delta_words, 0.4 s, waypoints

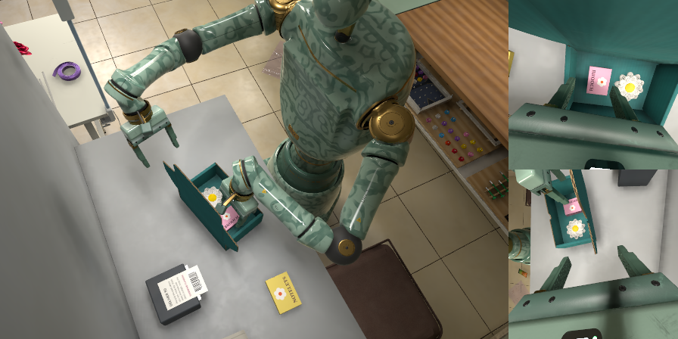R -189 899 512, 31 90 -32, -74 2 -67, 86. L 13 1023 386, -16 98 -15, -61 2 80, 65. Base. Camera 1117, 7 88 46, 100 -8 0

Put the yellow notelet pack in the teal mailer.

R right 0 L right 53 up 20 near 68 tipnear 1 cw 35 tipright 6 B500500500
